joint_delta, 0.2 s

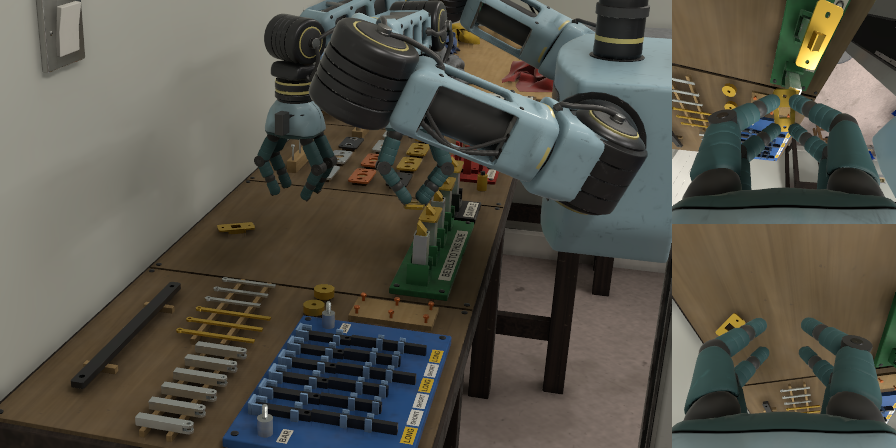R joints 117 14 -115 83 -61 78 69, 494 -35 86, -1 0 -100, -99 17 1, 35, tips 18 -26 131, 19 26 131, -19 25 131, -19 -26 131. L joints 113 26 -90 122 -62 101 -70, 295 82 133, -7 25 -97, -97 -26 0, 8, tips 19 12 129, 19 -12 129, -19 -11 130, -19 13 129. Torso joints 586. Base. Camera 90 1297 573, 23 -90 -37, -97 -26 2

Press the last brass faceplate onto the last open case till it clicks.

R462430466343525500666501t500500500i500500500m500500500r500500500 L521467491520501499417492t500494498i500511495m500512495r500488495 B500500500
